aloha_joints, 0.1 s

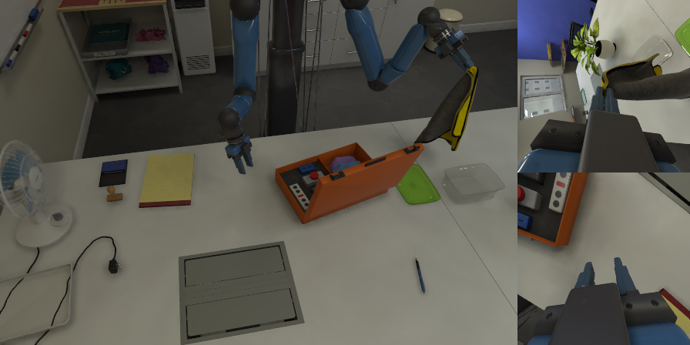R joints 18 7 111 17 -108 -57, 487 -285 159, 22 22 -95, 71 -70 0, 39. L joints 49 23 143 12 -107 -93, 423 545 481, 70 50 -51, -41 -29 -86, 6. Torso joints 701. Base. Camera 1446 -389 1182, -67 11 -74, 16 99 0
[0.861, 0.398, 2.503, 0.216, -1.866, -1.631, 0.07, 0.320, 0.114, 1.934, 0.296, -1.892, -0.995, 0.41, 0.701, 0.000, 0.000, 0.000]

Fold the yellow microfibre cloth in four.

[0.861, 0.398, 2.504, 0.216, -1.865, -1.631, 0.08, 0.320, 0.114, 1.934, 0.296, -1.892, -0.995, 0.41, 0.701, 0.000, 0.000, 0.000]
